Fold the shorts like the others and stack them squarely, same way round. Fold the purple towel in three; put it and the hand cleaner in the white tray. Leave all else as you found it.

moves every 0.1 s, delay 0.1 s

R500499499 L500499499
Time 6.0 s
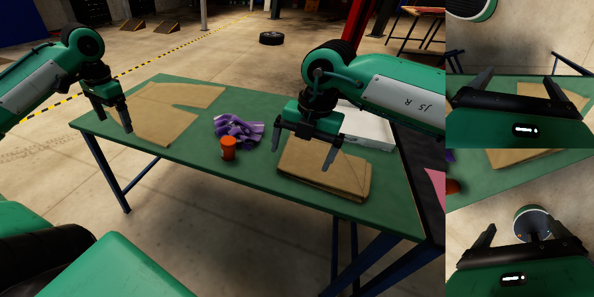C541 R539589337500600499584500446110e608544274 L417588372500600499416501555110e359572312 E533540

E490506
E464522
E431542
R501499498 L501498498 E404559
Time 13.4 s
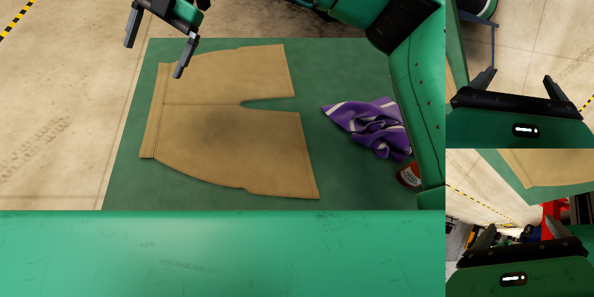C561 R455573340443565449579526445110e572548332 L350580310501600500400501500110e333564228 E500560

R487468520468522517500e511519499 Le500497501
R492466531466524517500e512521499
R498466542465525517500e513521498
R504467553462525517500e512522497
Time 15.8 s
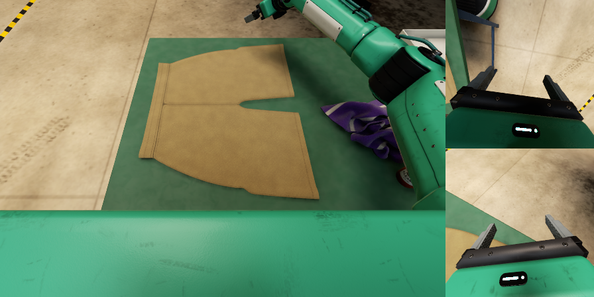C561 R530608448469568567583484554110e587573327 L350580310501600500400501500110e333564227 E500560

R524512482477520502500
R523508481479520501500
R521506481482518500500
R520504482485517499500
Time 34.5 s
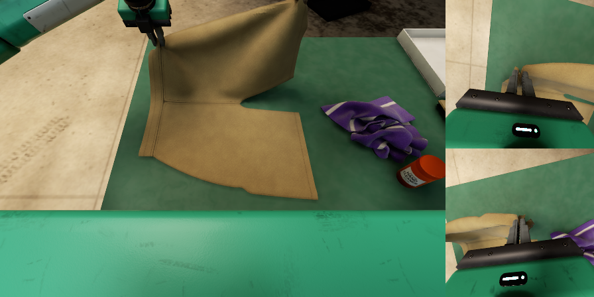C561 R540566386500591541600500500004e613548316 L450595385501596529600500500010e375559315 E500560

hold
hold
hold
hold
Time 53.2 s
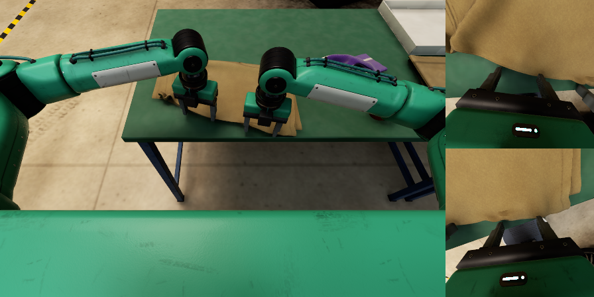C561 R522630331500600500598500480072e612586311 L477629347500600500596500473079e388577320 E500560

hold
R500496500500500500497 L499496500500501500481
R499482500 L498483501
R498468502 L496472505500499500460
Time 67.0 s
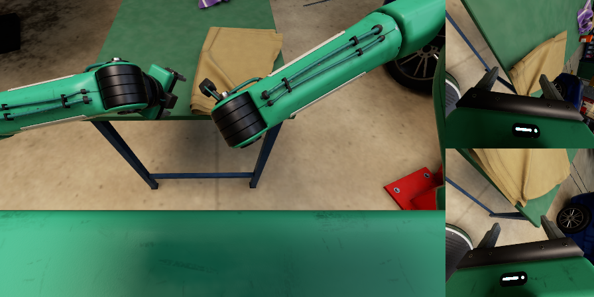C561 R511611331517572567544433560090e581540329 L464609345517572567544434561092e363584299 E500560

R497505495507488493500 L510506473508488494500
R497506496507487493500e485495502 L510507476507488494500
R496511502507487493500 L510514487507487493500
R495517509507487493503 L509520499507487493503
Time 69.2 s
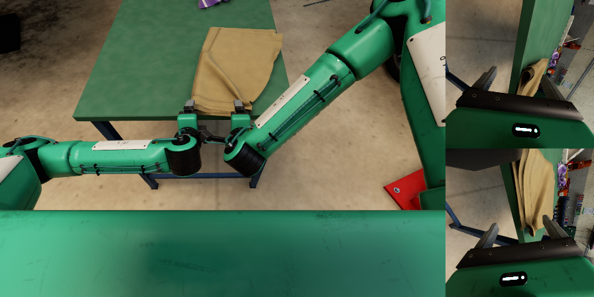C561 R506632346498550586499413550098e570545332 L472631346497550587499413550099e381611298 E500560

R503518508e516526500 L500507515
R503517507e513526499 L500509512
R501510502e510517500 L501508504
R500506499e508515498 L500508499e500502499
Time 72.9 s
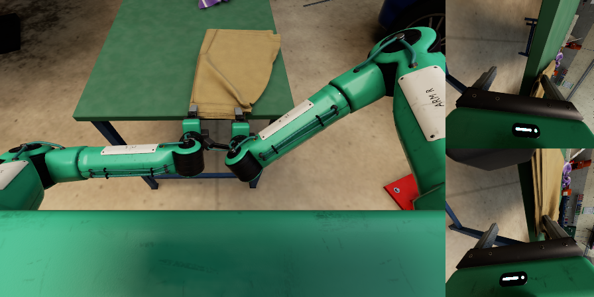C561 R506643347498549587499413549099e581568330 L473641349497550587499413550099e382615296 E500560

R500502494 L501500491e500499501
R500502494 L501499492
L500500494
hold
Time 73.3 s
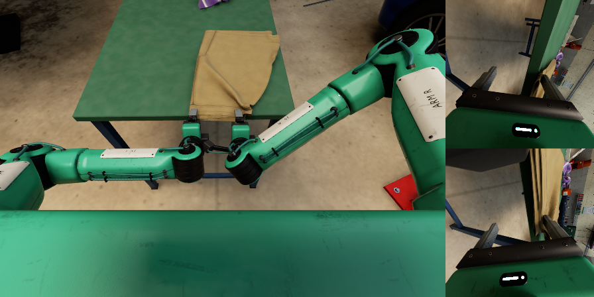C561 R506643345498549587499413549100e581568330 L473642346497550587499413550099e382615296 E500560

hold
hold
L500489498
L501480498
L501485505
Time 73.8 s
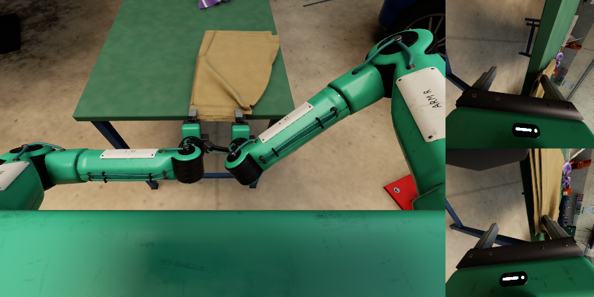C561 R506643345498549587499413549100e581568330 L473639346497550587499413550099e382614296 E500560

L502496512
L501505510
L501509503
L500510499
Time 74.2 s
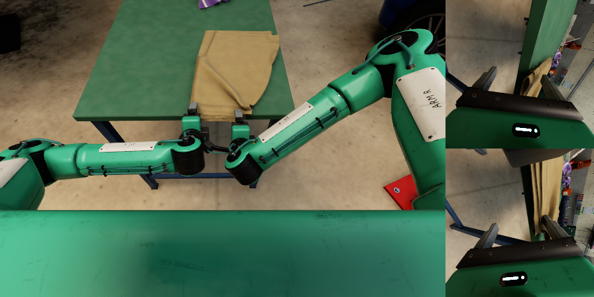C561 R506643345498549587499413549099e581568330 L474638350497550587499413550099e382614297 E500560

L500509499
L500506499
hold
R501501498 L501500496
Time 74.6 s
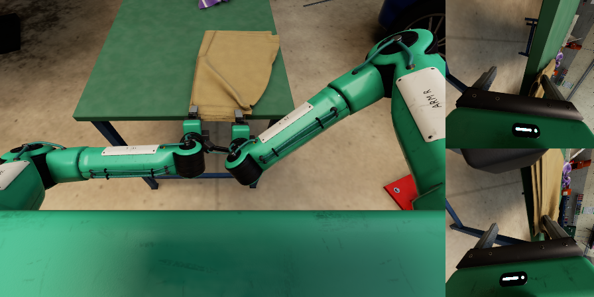C561 R506643345498549587499413549099e581568330 L474642349497550587499413550099e382615296 E500560

R501501497 L501500494
L500500492
R500501497 L500499492
R500501497 L500499492
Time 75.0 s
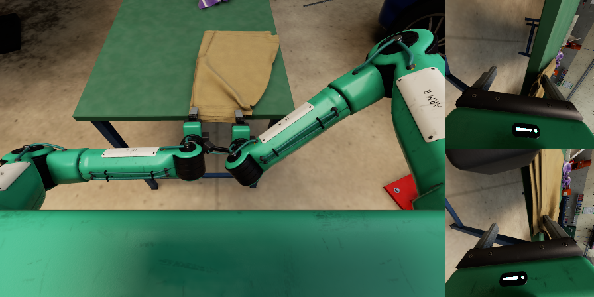C561 R506643345498549587499413549099e581569330 L474642347497550587499413550099e382616295 E500560

L501500492
Le500499502
hold
hold
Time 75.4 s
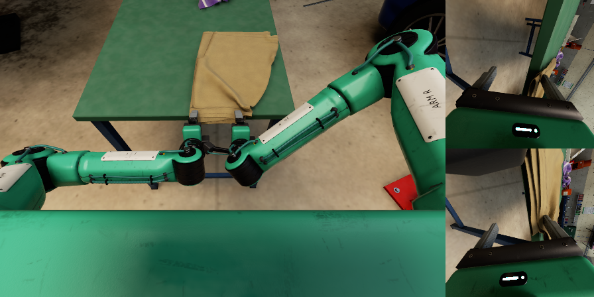C561 R506643344498549587499413549099e581569330 L474641345497550587499413550099e382615295 E500560

hold
R500496501499500499489 L500494502500500500489
R500491504499500499477e502487502 L500489504500500500477
R500489505 L500490504
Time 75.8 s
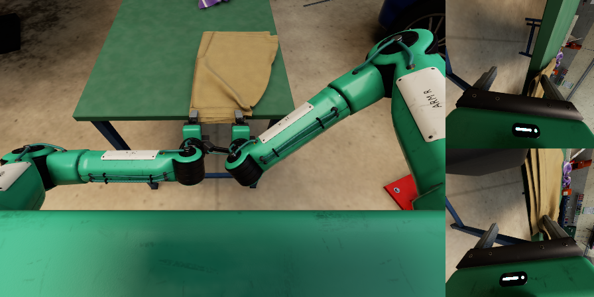C561 R506641345498550587499413550087e581566330 L474640346497549587499413549080e382614296 E500560

R500494503499499500486 L500493503499500500488
R500494503 L500492503
R501495502499500500488 L500493503500500500487
R500493503 L500492503
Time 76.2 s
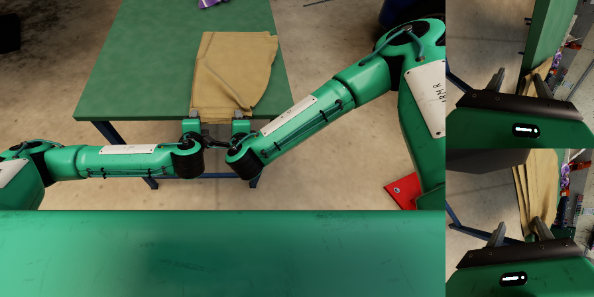C561 R506638347497550587498413550056e582563330 L474637347497550587499413550055e382613297 E500560

R500493502500500500487 L500492502500500500488
R500492502 L501492502
R501493501499500500489 L501492502500500500489
R501492501 L500492502
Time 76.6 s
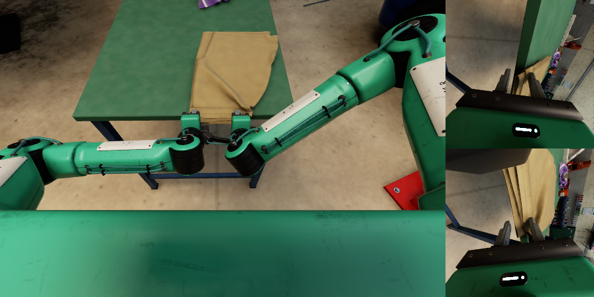C561 R506635348498550587499413550031e583561330 L474634349497550587499413550031e383612298 E500560

R500493501500500500490 L500492501500500500490
R500493501 L500493501
R500493501500500500497 L500494501
R500495501500500500490 L500495500
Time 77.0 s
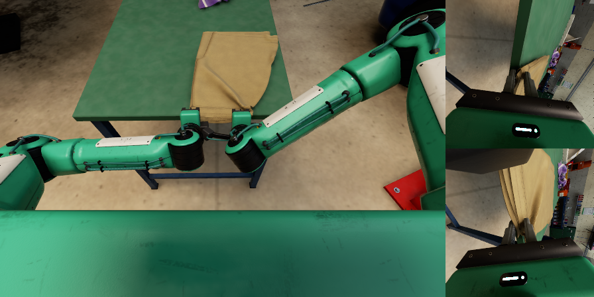C561 R506632349498550586499413550017e584559330 L474631350497550586499413550019e383611299 E500560

R500498500
R500499499500500500510
R500500499500500500495 L501500499500500500490
R500499499500500500491 L501500499500500500490
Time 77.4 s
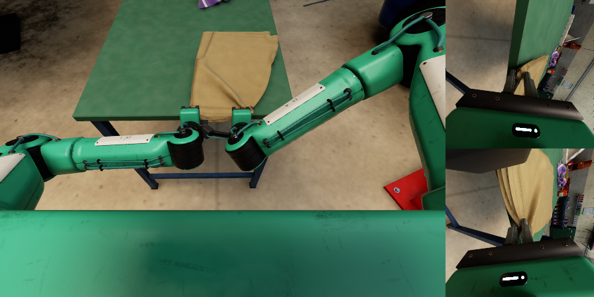C561 R506632349498550586499414550019e584559330 L474630350497550586499413550018e383611299 E500560

R500499499501500500495 L500499499500500500495
hold
R500500499500500500500
hold
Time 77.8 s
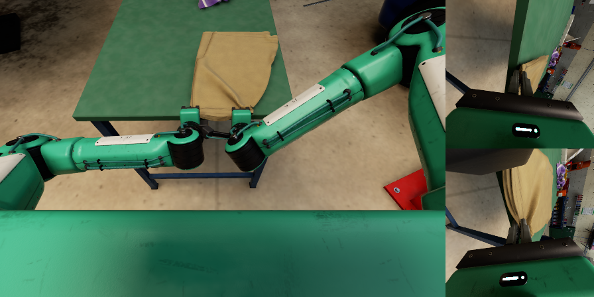C561 R506631349498550587499413550006e584559330 L474630350497550586499414550005e383611299 E500560

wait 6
R501492499498500500500e503490500 L500492499499500500500
R501485499497500500500 L500485499498500500500e501492507
R500481500497500500500 L501481500497500500500
R500479500497500500500 L501479500496500500500
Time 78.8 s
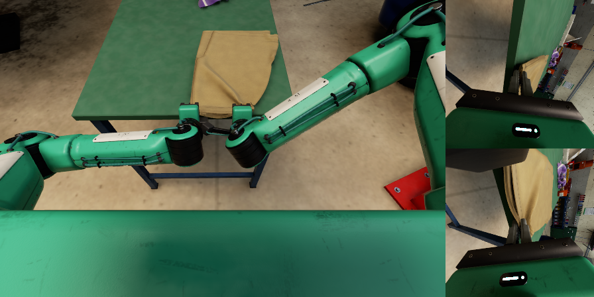C561 R506627349498552585498415552006e585554329 L474626350498552585499415552005e383608302 E500560

R500476503494500500500 L500476502494500500500
R500470507491500500500 L500471506491500500500
R500468507489500500500 L500468507489500500500
R500468507489500500500e515471491 L500468507489500500500
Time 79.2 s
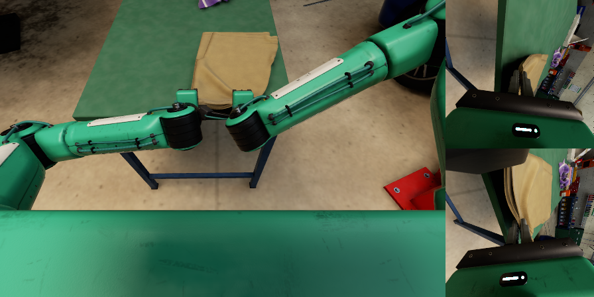C561 R506617351498561579498421561006e591544327 L474615352498561579499421561005e385603307 E500560

R500468508489500500500e512472491 L500468507489500499500
R500467508489500500500e512475491 L500468507489499499500e508478516
R500467506490500500500e510477491 L500467505490499500500e505468518
R500468503490500500500e508480491 L501468503491500500500e500459519
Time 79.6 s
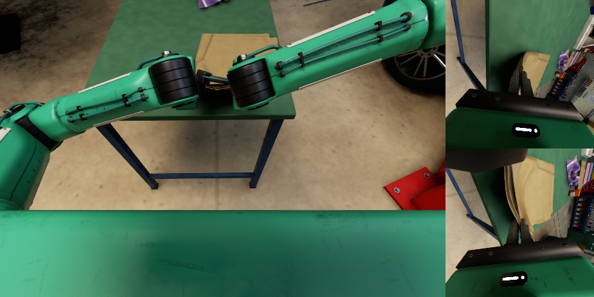C561 R506604355498573568498432573006e596533323 L474602355498574568498432574005e389593314 E500560

R500467502491500500500e507481492 L500466503491500500500e497452518
R500466502491500500500 L499466502491500500500e497452514
R500466503491500500500 L500466502490500499500e496452510
R500467503491500500500 L500467502490500499500e496452507
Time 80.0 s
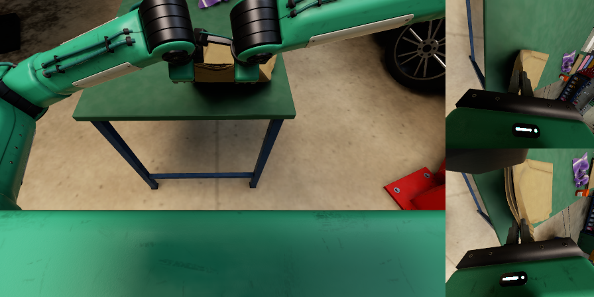C561 R506589356498582557498443582006e598524319 L474588356498582557498443582005e387572321 E500560

R501467502491500500500 L500467503491500499500e496451504
R501467502491500500500e502494497 L500467502491500500500e498453502
R500466502491500499500e497489497 L500466502491500500500e499454500
R500469502491500499500e495487497 L500469502491500499500e500458498
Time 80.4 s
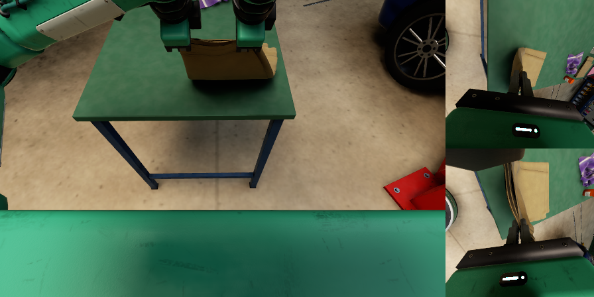C561 R506576358498589545498455589006e598519317 L474574358498589545498455589005e387551322 E500560

R500480501495500500500 L499480501494500499500e500475498
R500493500 Le500492499
L500499499
L500499499
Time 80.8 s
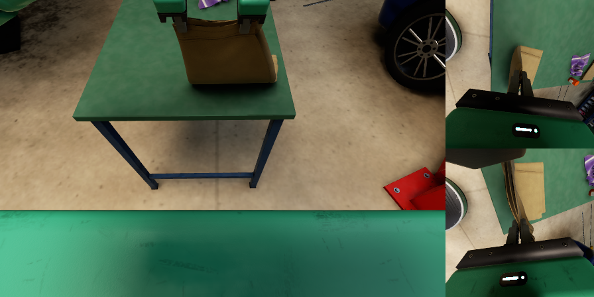C561 R506569359498592539497461592006e598517316 L473567359499592539497461592005e386544321 E500560

hold
hold
R500499498
hold
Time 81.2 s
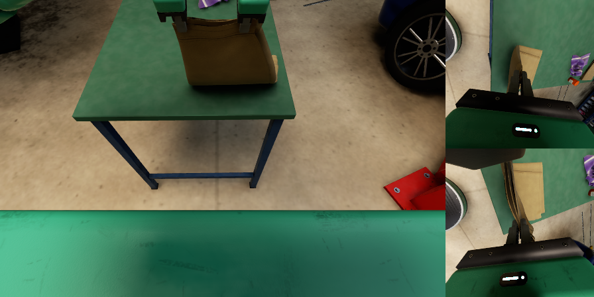C561 R506569359499592539497461592006e598517316 L473567359499592539497461592005e386544321 E500560

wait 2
R500498498
R500495498e499497501 L500496499e500498500
R500491499e499493501 L500492499e500494500
R500487499e499489501 L500487498e500490500
R501484498e499486501 L500484498e501486500
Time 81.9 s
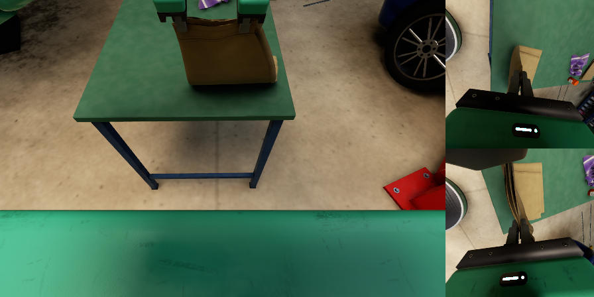C561 R506569359499592539497461592006e598516316 L473567359499592539497461592005e386543321 E500560

R501480498e499483501 L500480499e501482500
R500477499e499481501 L500477499e501480500
R500474499e498479501 L500473498e501478501
R500473499e498478501 L500473498e501477501
